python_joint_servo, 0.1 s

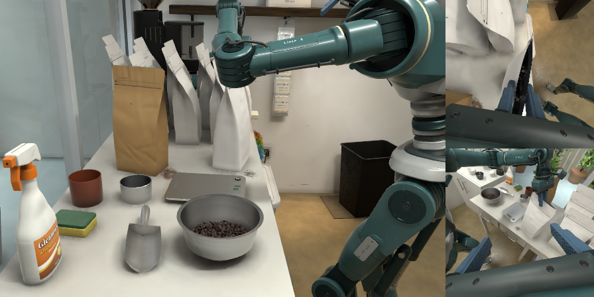R joints 58 43 -16 135 -77 86 -16, 328 -92 472, 20 80 -56, 95 -2 32, 110. L joints 70 46 -56 99 -95 85 -15, 519 170 306, 21 -38 -90, -88 -47 0, 20. Torso joints 452. Camera -311 1075 527, 65 -67 -36, -71 -70 2
right.servo_j([1.005, 0.759, -0.274, 2.352, -1.344, 1.502, -0.285])
right.gripper.move(0.110)
left.servo_j([1.229, 0.806, -0.985, 1.720, -1.650, 1.492, -0.260])
left.gripper.move(0.020)
torso.move(0.452)

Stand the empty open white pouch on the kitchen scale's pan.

left.gripper.move(0.012)
